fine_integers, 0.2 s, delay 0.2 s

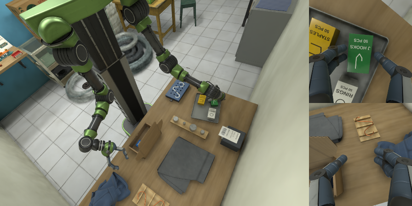R 450 -424 953, 77 -2 -64, -2 -100 0, 60, tips 0 -39 145, 12 38 146, -12 38 146. L 609 366 832, -23 23 -94, 76 65 -3, 60, tips 0 39 145, 12 -38 146, -12 -38 146. Base. Camera 853 -338 1873, -48 31 -82, 72 68 -16
44980,-42407,95303,28416,-378,13235,5956,0,-3882,14540,1152,3784,14628,-1151,3783,14628,60900,36645,83168,-11907,-25590,-1566,5967,0,3912,14530,1152,-3754,14650,-1151,-3775,14648,0,0,0

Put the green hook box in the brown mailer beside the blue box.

44988,-42413,95289,28420,-381,13236,6000,0,-3873,14538,1151,3755,14637,-1151,3755,14637,60885,36696,82919,-11798,-25640,-1548,4995,0,3412,14530,1152,-3255,14650,-1151,-3276,14648,-20,-3,-1
